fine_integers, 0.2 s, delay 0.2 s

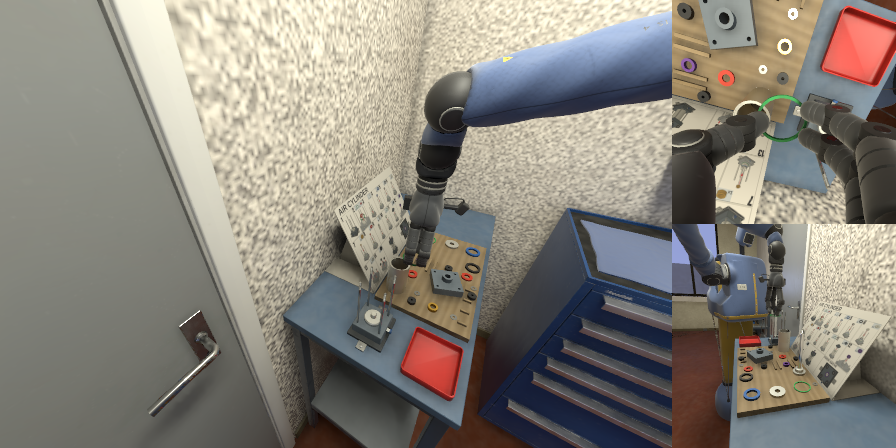R 649 -92 214, 0 0 -100, -99 14 0, 30, tips 0 -26 177, 15 25 178, -15 26 178. Base. Camera 144 12 619, 81 17 -56, 20 -98 0
64945,-9154,21352,20568,-23725,77,2950,0,-2635,17662,1517,2512,17785,-1517,2619,17815,0,0,0

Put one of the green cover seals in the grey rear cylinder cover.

57952,-2810,24128,18631,-25223,-120,1475,0,-930,17062,1517,1215,17311,-1517,1228,17323,-6,2,0
